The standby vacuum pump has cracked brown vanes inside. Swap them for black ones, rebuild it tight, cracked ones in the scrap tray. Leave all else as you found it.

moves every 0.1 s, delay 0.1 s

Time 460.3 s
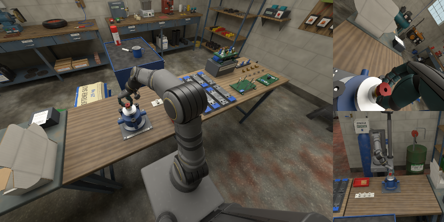C551 R446619356501600500401501512023t512519604i521554605m505555606e513550296

R502500500501558501500
R501500500501552501500
R501500500501550501500
R501500500500549500500
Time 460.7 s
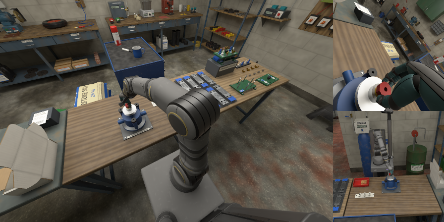C551 R446619356500600499429501570023t512520604i521555605m505556606e516547285

R501500500500551500500
R501500500501556499500t503514496m500488495
R501500501501563499500
R501499501502568499500
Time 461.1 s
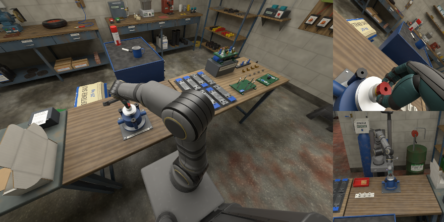C551 R446619355499600498479502598023t513521604i521555605m505556606e513547284

R501499500502571499500
R501499500501571498500
R501500500500571498500t501512497i498494498m499491497
R500500499500571499500t500505499i499498499m500497499
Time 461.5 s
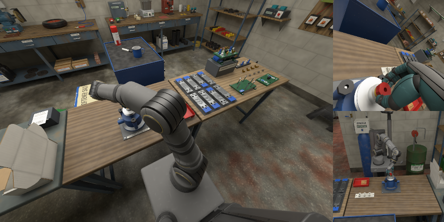C551 R446619356499600500554501584023t513519604i521554605m506555605e501552290

R500500499500569499500t500501500i500501500m500501500
R500500498500549499500t501499500i501502500m500502500
R500500499500524498500t501498500i501502500m500502500
R501500499500489499500t501497500i500503500m500502500
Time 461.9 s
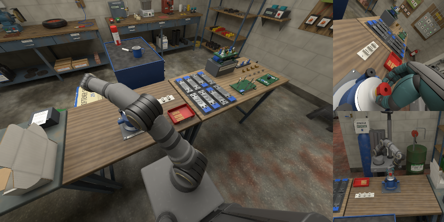C551 R446619356499600500595501531026t513519604i521556605m506558606e486564298

R501499500500461500500t500495500i500506500m500505499
R501499500500441500500i499508500m500508499
R501499500500431500500t499498500i499506500m500506499
R500499499500427499500i499503500m500502500
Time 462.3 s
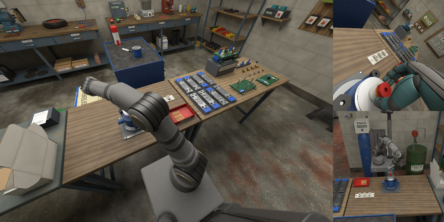C551 R446619356499600500575500566037t513514604i521563605m506564605e491559295

R500499499500426500500
R500499499500426500500
R501500499500426500500
R501499500501433500500
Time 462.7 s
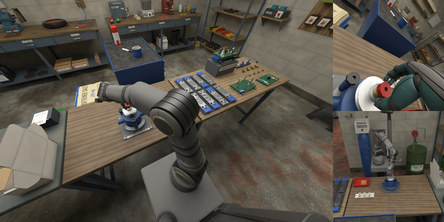C551 R446619356500600499502501600038t513514604i520565605m506565605e507549287

R501499501501441501500
R500498502501448501500
R501499503501451501500
R500498503501451501500
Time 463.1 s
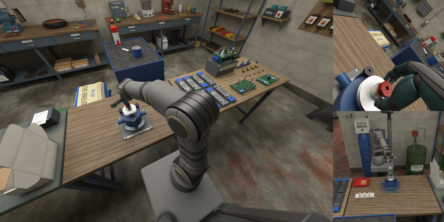C551 R446619355501600499439502579038t513514604i520565605m506565605e515547283

R500498503501450502500
R499499502500443502500
R498499501500435502500
R498499501500429502500
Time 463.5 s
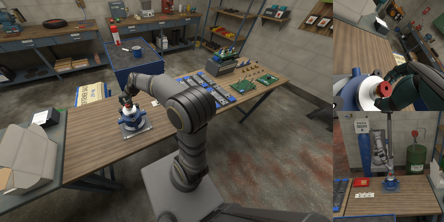C551 R446619356502600499406502533038t513514604i520565605m506565605e515548288

R499498501500426502500
R500499501500425501500
R501500500500425501500t500502500i500498500m500498500
R502500500499425500500t500505500i500495500m500495500
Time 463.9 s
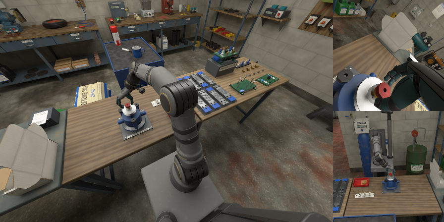C551 R445619355501600501412501453038t513514604i520565605m506565605e510555304

R502500500499427500500
R502500501499445500500t500504500i500495500m500495500
R502500501499468500500t500504500i500495500m500495500
Rt500498500i500495500m500495500
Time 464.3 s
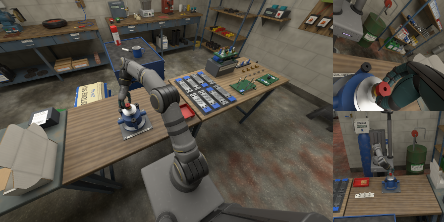C551 R446619355500600500467500406028t513518604i520559605m506559605e501570319

Ri500495500m500495500
Rt500504499i500498499m500498499
Rt500512498i499496499m500496498
R501500501500508500500t501517496i499493498m499494497
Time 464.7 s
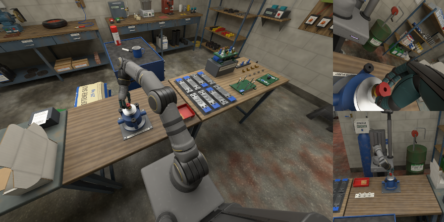C551 R446619355500600500473500404026t513518604i520556605m506556605e499573321

R501499500500530500500t501513497i499494498
R500499500501552500500t501513497i499492498m499492497
R500499500500566500500t501513497
R500499500500572500500t501514497
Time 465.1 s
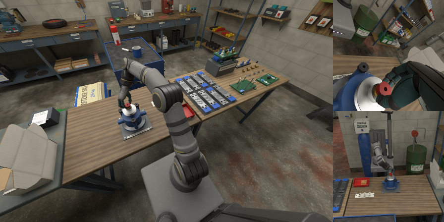C551 R446619355500600500442500419023t513520604i520556605m505556605e503567317

R501499501500574501500
R501499501500575500500t501516496
R501500501500575500500t501517496
R502500501500572501500
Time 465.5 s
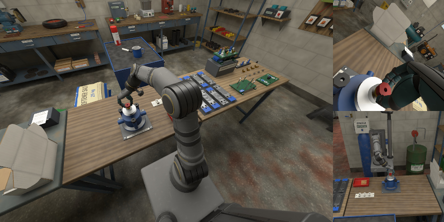C551 R446619355501600500403501478023t512519604i520555605m505555605e512553301

R502499501501565501500
R502499501501557501500
R501500501501552501500
R500500500501549500500
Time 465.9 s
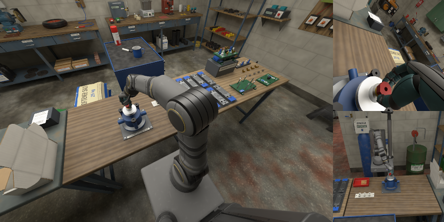C551 R446619356501600499418501557023t512521604i520556605m505557605e516548287

R500500500501548500500t502514496i498491497m500490497
R500499501501550500500
R500499501501557500500
R501499502501564499500
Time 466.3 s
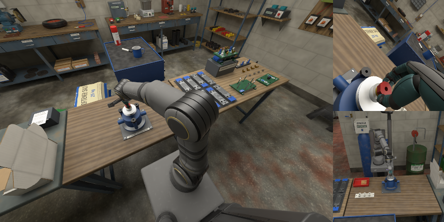C551 R446619355500600498460501592023t512522604i520557605m505557605e515547283

R501499502502570499500
R501499502502573498500
R501499501502575498500
R501499500501575498500t501510498i499494499m500494498
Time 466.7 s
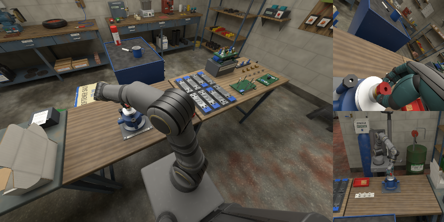C551 R446619356499600499536501593023t513521604i520556605m505556605e505550288

R501500500501575499500t500504500i500499500m500499500
R501500499501569499500t500501500i500501500m500501500
R501500499500547499500t501500500i500502500m500502500
R501500499500518499500t501499500i500503500m500502500
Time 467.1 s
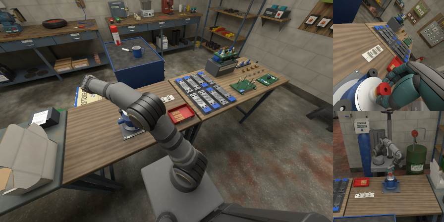C551 R446619356499600500589501546025t512519605i520556605m505557606e489562298

R501500500500485500500t501498500i500503500m500502500
R501499500500459500500t500494500i500506500m500507500
R501499500500442500500m500506500
R501499500500434500500t500497500
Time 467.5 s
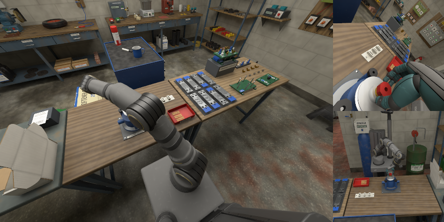C551 R446619356500600500585500552034t513516605i520562605m505562606e488562298

R501499500500431500500t500499500
R501499499500430500500
R500499499500430500500
R500499499501431500500
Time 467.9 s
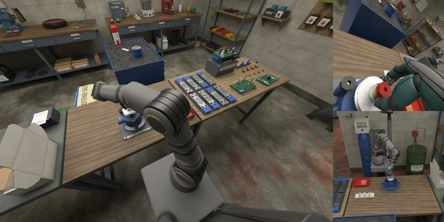C551 R446619356500600499535501594038t512514605i520564605m505565606e503551289

R500499500501437501500
R501499501501443501500
R500499502501448501500
R500499502501450501500
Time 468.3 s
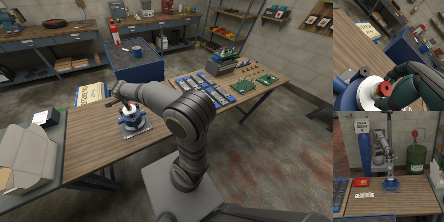C551 R446620355501600499456501590038t512514605i520564605m505565606e514547284

R500498503501451501500
R501498503501448501500
R499498502500442501500
R499499501500435501500
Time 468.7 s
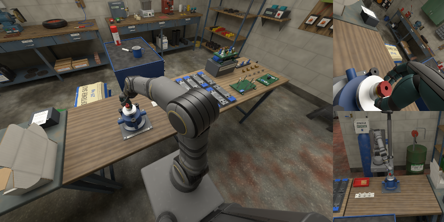C551 R447620355502600499415502553038t512514605i520564605m505565606e516547286

R498498501500431502500
R499498501500429502500t500506500i500495500m500494500
R500499500500429502500
R501500500500439501500t500506500i500495500m500494500
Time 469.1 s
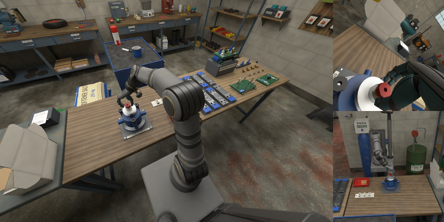C551 R446619356501600500402501480033t512516605i520562605m505562606e513552299

R502500501499460501500t500505500i500495500m500494500
R501500501t500500499i500495500m500494500
Rt499499500i500495500m500494500
Rt500505499i500499500m500498499
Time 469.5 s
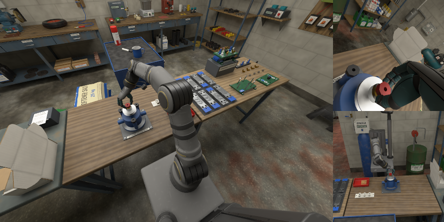C551 R446619356500600500420500439026t513518605i520557606m505557606e509559310

R501500500t500513498i499497499m500496498
R501500500500502500500t501519496i499494498m500494497
R500500500500520500500t501519495i499493498m500492497
R500500500500541500500t502516496
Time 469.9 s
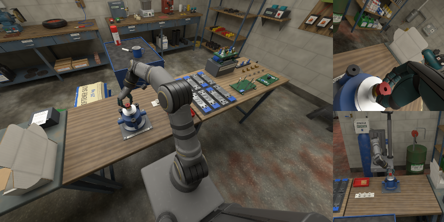C551 R446619356500600500421500439024t513520605i520557605m505556606e508559311

R500500500500558500500t502513497i499494499m500494498
R500500500500567500500t502515496i499494498m500493497
R501500500500568500500t503517496i499493498
R501500500501567500500t503519495i499492498m500492497
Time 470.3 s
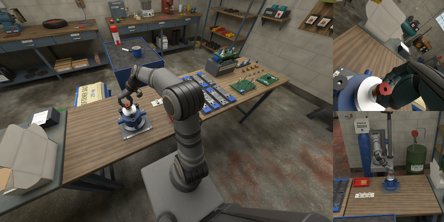C551 R446619356501600500400501498023t512520605i520556605m505555605e513552299

R501500500501562500500
R501500500501556501500t503518495
R500500500501552502500m500491497
R500500499501550501500
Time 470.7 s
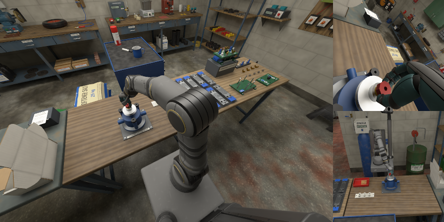C551 R446619356502600499421502561023t512521605i520557605m505556606e516547286

R499500500501550501500
R499500500501551501500
R499500501501557500500
R500500501501563500500t504516495i498490497
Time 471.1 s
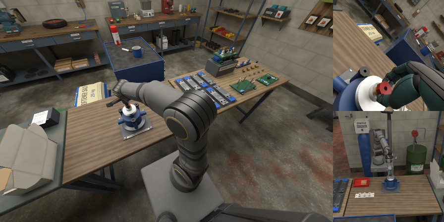C551 R446619355500600498459502591023t512522604i520557606m505557606e514547283

R500499501502568500500
R500499501502570499500
R500500501502571499500
R500500500501571499500t502513497i499493499m500494498
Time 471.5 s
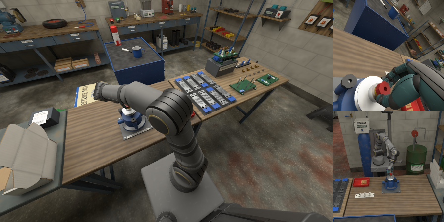C551 R446619356500600499539501592023t513521605i520556605m505555605e504551288

R500500500501571499500t501505499i500498499m500498499
R500500500500567499500t501500500i500501500m500501500
R500500500500547499500t500499500i500502500m500502500
R500500500500520499500t501499500i500502500m500502500
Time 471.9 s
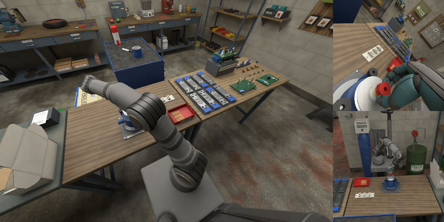C551 R446619356499600500592501539026t513519605i520557605m505557606e489561297

R501500500500486500500t501498500i500503500m500502500
R501499500500458500500t500495500i500506500m500507500
R501499500500438500500t500495500i500506500
R501499500500428500500t500497500
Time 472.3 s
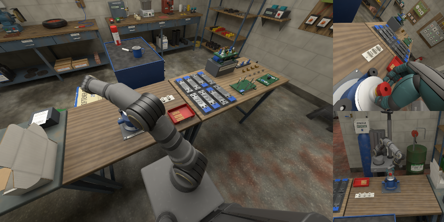C551 R446620356500600500585500553034t513516605i520562605m506562606e488562297

R500499500500424500500t500499500
R500499499501423500500
R500499499501426500500
R501500499501430500500
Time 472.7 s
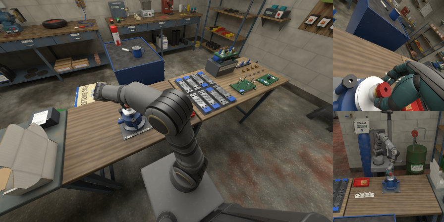C551 R446620356500600499517501599039t513514605i520565605m506565606e504551288

R501499500500436501500
R500499501500443501500
R500498503501448501500
R500498503501451501500t500506500i500495500m500494500
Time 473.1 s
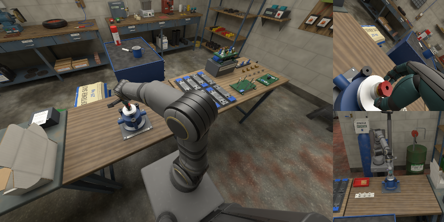C551 R446620355501600498448502585039t513514605i520565605m506565606e515547283

R500498503501450501500
R500498503501449502500t500506500i500495500m500494500
R499499502501455502500t500505500i500495500m500494499
R499498501501470502500t499505500i500495500m500499499
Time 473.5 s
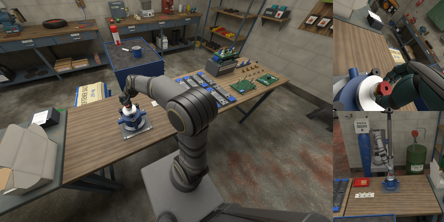C551 R446620356501600499411502546028t513520605i520560605m506559606e516548287

Rt499500500i500495500
R500499500500494501500t500506498i499498499m500497499
Rt500513496i499496498m500493498
Rt501519495i499494498m499491498
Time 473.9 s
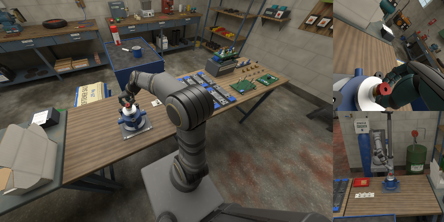C551 R446619356500600500404500528026t513519605i520557606m506558605e515548290

hold
R500499501500502500500t501515496m500493498
R500500501500516500500t502519494i499492498m500491497
R500500501500534499500t502520494
R500500500500546499500
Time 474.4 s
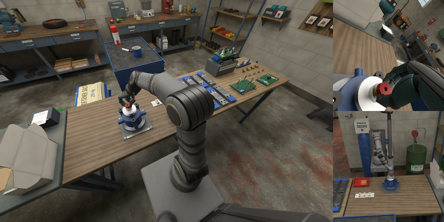C551 R446619356500600500404500529023t513521604i520557605m505557605e515548290

R500500500500549500500
R500500500500548501500t502521493i498491497m500490496
R500500500500549501500t503523492i498489497m500488495
R500500501501552501500t503526490i498488496m500487494
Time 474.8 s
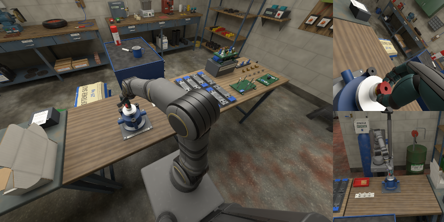C551 R446620355501600499433501574023t513522604i520557605m505557605e516547284

R500499501501553500500t504526490i498487496m499486494
R500499501502546500500
R500499501502537500500
R501499502501530500500
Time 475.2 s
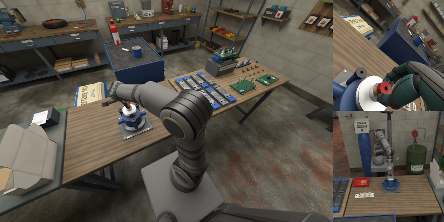C551 R446620355500600499482501598022t512522604i520557605m505557605e512548284

R501499502500526500500
R501499501500525500500
R501499501500525500500
R502499501500525500500t508527490
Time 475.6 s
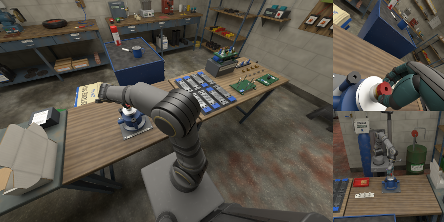C551 R446620356500600500514500599022t509522604i520556605m505557605e507549287

R502499501500525500500
R503499501500526499500
R503499500500526499500
R504499500500526500500
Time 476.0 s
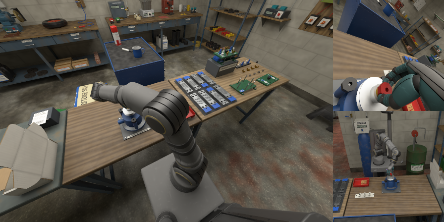C551 R446620356500600500540500592021t511523604i520555605m505558605e502552289

R504499499500523500500
R504499499500516500500t508526489i499491497m499485494
hold
hold
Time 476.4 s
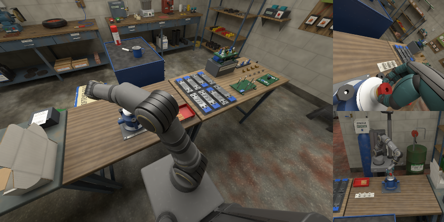C551 R446620356500600501562500579021t510523604i520554604m505558605e497555292

hold
Rt509526490m499484494
Rt509524491m500485494
Rt504511497i499496499m500493498
Rt499500500i500501500m499500500
R503499499499501500500t499499500m499501500
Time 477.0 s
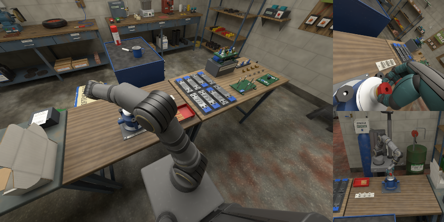C551 R446620356500600501564499577021t511523604i521554604m506558605e496555292

Rt500499500i500502500m499502500
Rt500499500i500502500m500502500
Rt500497500i500503500m500504500
Rt501491500i499508500m500507500
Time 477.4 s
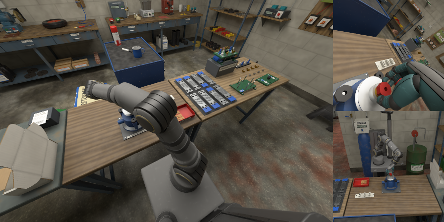C551 R446619356500600500564500577026t511520604i522557605m505560605e496555292

Rt501493500i499510500m500504500
Ri498506500
Rt501500500i499501500
R502491500t501495500i499504500m501505499
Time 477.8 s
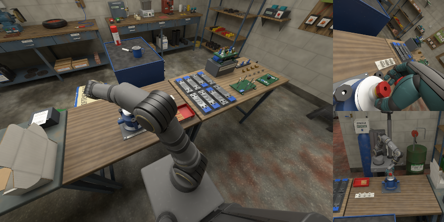C551 R446619356500600500564500577041t512513604i521567605m505566606e496555292

R503479499500499500500t501490500i500509500m501510499
R510463492500495500500m500509500
R518450482500490500500
R525445475500486500500
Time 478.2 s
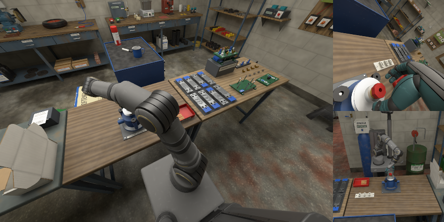C551 R447614355500600500563500578055t512506604i520573605m506573605e498554291

R528446471500484500500m500501500
R526456474500486500500
R521467480500489500500
R513480488499493499500
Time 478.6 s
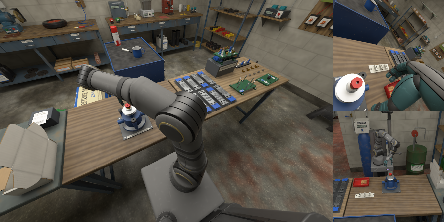C551 R454599347500600500552500586060t513503604i520575605m505575605e512547282

R507490494
hold
R501499500500500500500
hold
